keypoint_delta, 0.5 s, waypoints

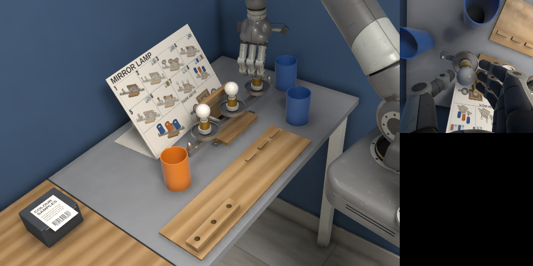R 123 776 1322, -1 100 -4, -40 -4 -92, 51, tips 0 -38 176, 30 35 178, 0 36 178, -30 35 178. Base. Camera 948, -6 62 78, 100 9 0

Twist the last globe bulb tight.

R499500500492500480508502519t500513499i500488500m500488500r500488500 B500500500
